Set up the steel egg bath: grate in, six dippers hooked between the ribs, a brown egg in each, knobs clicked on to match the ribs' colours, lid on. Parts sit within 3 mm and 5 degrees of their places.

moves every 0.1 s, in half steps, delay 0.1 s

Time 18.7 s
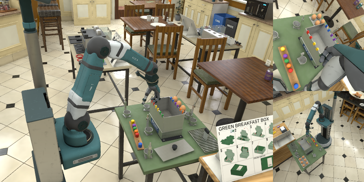C530 R525693545470592476572539557054t515500625i522568598m505570604e462591490

hold
Re504490504
hold
hold
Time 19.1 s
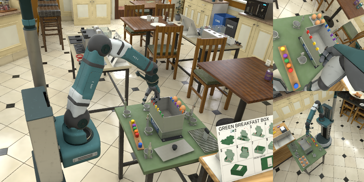C530 R525693545470592476572539557054t515500625i522568598m505570604e463588491

Re502496502
hold
hold
hold
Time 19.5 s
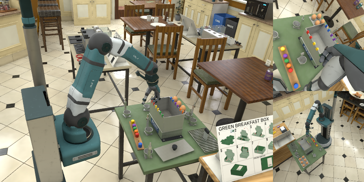C530 R525693545470592476572539557054t515500625i522568598m505570604e464587491

hold
R500478500
R500456500
R500440500
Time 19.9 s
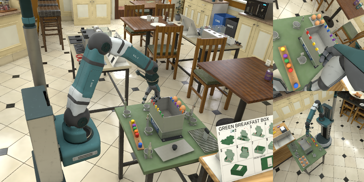C530 R526690545470592476572539557054t515500625i522568598m505570604e463587490

R500440500
R500444500
R500454500
R500470500
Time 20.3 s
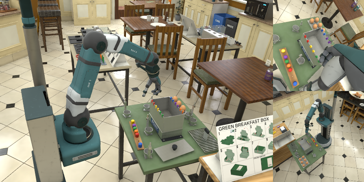C530 R525678545470592476572538557054t515500625i522568598m505570604e459585487

hold
hold
hold
B498500504
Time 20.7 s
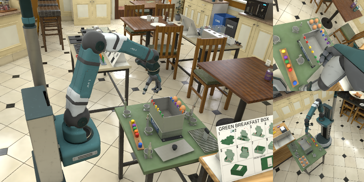C530 R525676545470592476572539557054t515500625i522568598m505570604e458584486

B490500515
B480499532
R494498500 B470499548
B462498560
